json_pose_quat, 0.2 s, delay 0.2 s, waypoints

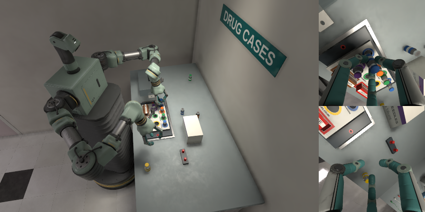R 506 -159 151, 34 4 -94, 71 -66 23, 41, tips 0 -28 146, 25 14 147, -25 14 146. L 454 179 81, 18 -3 -98, 91 39 15, 19, tips 0 16 146, 15 -9 147, -17 -9 146. Base. Camera 689 -615 947, -20 64 -74, 97 25 -4
{"right": {"position": [0.506, -0.159, 0.151], "rotation": [0.052, 0.897, 0.406, 0.166], "gripper": 0.041, "thumb": [0.000, -0.028, 0.146], "index": [0.025, 0.014, 0.147], "middle": [-0.025, 0.014, 0.146]}, "left": {"position": [0.454, 0.179, 0.081], "rotation": [0.082, 0.549, 0.831, 0.039], "gripper": 0.019, "thumb": [0.000, 0.016, 0.146], "index": [0.015, -0.009, 0.147], "middle": [-0.017, -0.009, 0.146]}, "base": [0.000, 0.000, 0.000]}

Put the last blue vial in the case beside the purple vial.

{"right": {"middle": [-0.025, 0.015, 0.146]}, "left": {"position": [0.455, 0.181, 0.081], "gripper": 0.005, "thumb": [0.000, 0.009, 0.143], "index": [0.005, -0.003, 0.141], "middle": [-0.007, -0.004, 0.142]}}
